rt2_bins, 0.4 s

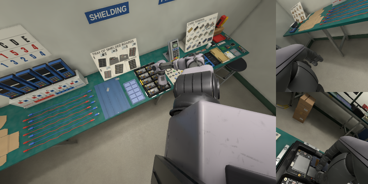R 54 -571 19, 0 -1 -100, -49 87 -1, 0, tips 15 37 124, 21 54 125, 5 44 69, -11 41 61, -27 39 55. L 299 360 193, 0 0 -100, -100 0 0, 96, tips 15 12 123, 26 -105 124, 5 -106 125, -16 -106 122, -40 -102 103. Base. Head -76 66. Camera 174 -58 899, 10 -40 -91, -97 -24 0

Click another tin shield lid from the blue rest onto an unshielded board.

0 136 131 145 128 128 128 243 128 126 128 128 130 128 128 128 129 128 127 130 128 127 130 128 128 128 128 128 128 0 128 128 128 128 128 128 128 128 128 128 128 128 128 128 128 128 128 128 128 128
